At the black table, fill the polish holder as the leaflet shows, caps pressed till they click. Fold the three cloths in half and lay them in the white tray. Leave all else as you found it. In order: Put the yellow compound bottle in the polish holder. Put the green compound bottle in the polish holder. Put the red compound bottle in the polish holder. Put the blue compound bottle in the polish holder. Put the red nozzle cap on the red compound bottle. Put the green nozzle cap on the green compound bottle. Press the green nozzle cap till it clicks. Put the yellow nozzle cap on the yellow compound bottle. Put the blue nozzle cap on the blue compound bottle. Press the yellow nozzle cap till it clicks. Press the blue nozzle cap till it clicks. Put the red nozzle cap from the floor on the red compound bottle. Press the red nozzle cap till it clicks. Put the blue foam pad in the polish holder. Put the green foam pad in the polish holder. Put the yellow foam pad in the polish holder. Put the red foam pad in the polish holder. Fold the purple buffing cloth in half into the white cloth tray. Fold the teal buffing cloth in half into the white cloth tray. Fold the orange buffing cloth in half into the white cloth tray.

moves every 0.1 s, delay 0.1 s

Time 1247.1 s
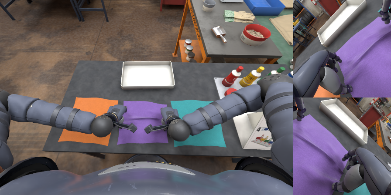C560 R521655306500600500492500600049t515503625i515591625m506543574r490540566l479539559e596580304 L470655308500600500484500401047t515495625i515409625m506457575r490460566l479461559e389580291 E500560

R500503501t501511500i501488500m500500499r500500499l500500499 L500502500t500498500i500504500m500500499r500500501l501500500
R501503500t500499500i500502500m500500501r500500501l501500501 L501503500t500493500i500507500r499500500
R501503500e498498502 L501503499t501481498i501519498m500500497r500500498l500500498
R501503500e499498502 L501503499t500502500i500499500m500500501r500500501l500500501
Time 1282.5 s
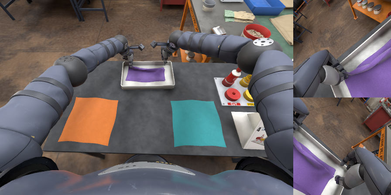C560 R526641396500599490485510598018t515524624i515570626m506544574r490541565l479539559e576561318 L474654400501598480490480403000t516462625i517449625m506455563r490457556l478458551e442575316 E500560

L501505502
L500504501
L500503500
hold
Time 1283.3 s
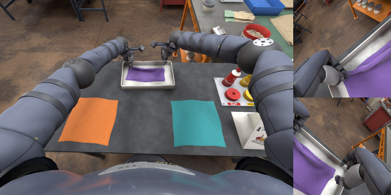C560 R526641397500599490485510598018t515524624i515570626m506544574r490541565l479539559e576561318 L474656401500598480490480402000t516462625i517450625m506455563r490457556l478458551e447577316 E500560

L500500500499500500500
hold
hold
Lt501480492i503518492m500501502r500501501l500500501
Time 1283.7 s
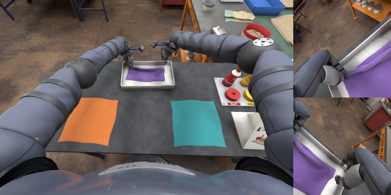C560 R526641396500599490485510598018t515524624i515570626m506544574r490541565l479539559e576561318 L474656401500598479490479403000t516462625i517449625m506455563r490457556l478458551e449577315 E500560

Lt500493496i501504497m500501506r500502504
Lt499504499i498491500m500503508r500501506l501502504
Lt499506499i498488500m500501509r500502508l501502507
Lt499506500i498487500m500500503
Li498486501m500500502
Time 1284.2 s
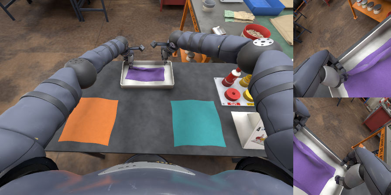C560 R526640397500599490485510598018t515524624i515570626m506544574r490541565l479539559e576561319 L474656401501598480490480403000t515465624i517447624m506457571r490459562l479460555e448577316 E500560

Lt500501500i498487501m500500502r500500502l500500502
Li498488502m500500502r500500501
Li498489502
Li498490502
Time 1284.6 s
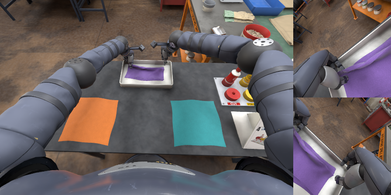C560 R526640397500599490485510598018t515524624i515570626m506544574r490541565l479539559e576561319 L475655401501598480490480402006t515469624i516439624m506457574r490460566l479461560e448576316 E500560

hold
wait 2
L499501501i499493501
L499498501
L499494501i499496501
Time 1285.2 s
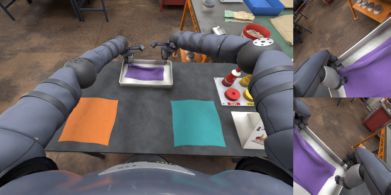C560 R526640397500599490485510598018t515524624i515570626m506544574r490541565l479539559e576561318 L475655401501598480490480402009t515469624i515434626m506457574r490460566l478461560e448576316 E500560

L499490500
L499487497501500500500i500502500
L499487494502500500500i501506499
L498487493503500500500i501506499
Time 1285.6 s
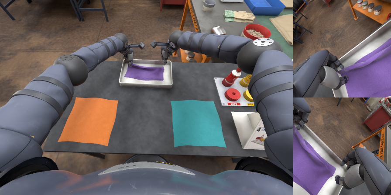C560 R526641396500599490485510598018t515524624i515570626m506544574r490541565l479539559e576561318 L474651401500598481490481402009t515469624i515432626m506457574r490460566l478461560e442574316 E500560

L498488492503500500500
L499488492503500500500i500502500e476487500
L499488493502500500500
L499489493502500500500
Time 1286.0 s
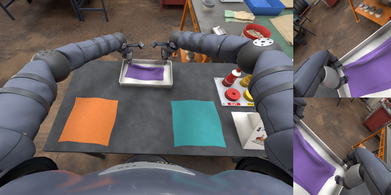C560 R526641396500599490485510598018t515524624i515570626m506544574r490541565l479539559e576561318 L474646398500599485490486402007t515469624i515437626m506457574r490460566l478461560e430570316 E500560

L499490494502499500500
L499492495502500500500
L499494497
L500497498
